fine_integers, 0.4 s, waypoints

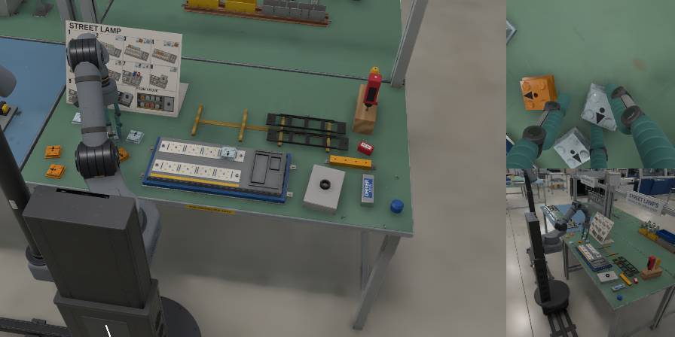R 502 182 27, -25 -10 -96, 9 99 -13, 51. Base. Camera -782 -449 1453, 65 6 -76, 14 -99 3
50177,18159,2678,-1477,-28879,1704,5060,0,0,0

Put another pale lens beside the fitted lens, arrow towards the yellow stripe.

50142,17579,8301,-1975,-28858,1750,4482,0,0,0
